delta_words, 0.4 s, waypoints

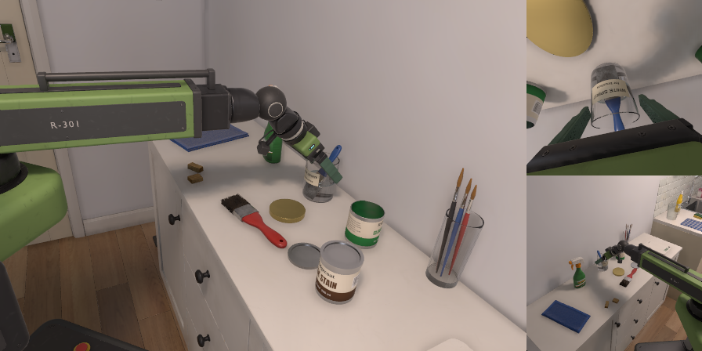R 185 431 855, 61 73 31, -46 0 89, 104. Camera 515, 3 48 88, 100 -6 0

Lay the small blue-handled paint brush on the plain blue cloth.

R up 57 tipaway 0
